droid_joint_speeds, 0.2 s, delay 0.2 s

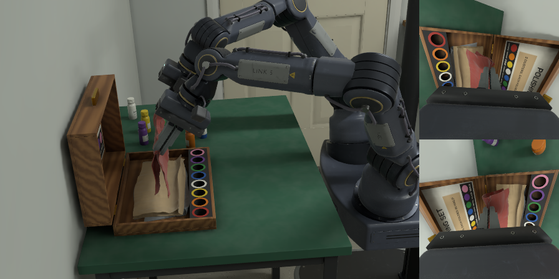R joints -29 42 16 63 -52 67 -39, 605 45 177, 57 0 -82, -82 -1 -57, 3. L joints 27 26 53 81 -57 60 -58, 604 232 173, 58 1 -82, 82 1 58, 3. Torso joints 317. Base. Camera 508 1302 734, -1 -89 -46, -100 4 -6

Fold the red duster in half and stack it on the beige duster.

[0.07, 0.22, -0.01, -0.32, -0.01, -0.07, -0.14, 1.00, -0.13, 0.29, -0.02, -0.30, -0.21, 0.02, -0.02, 0.97, -0.003, 0.000, 0.000, 0.00]
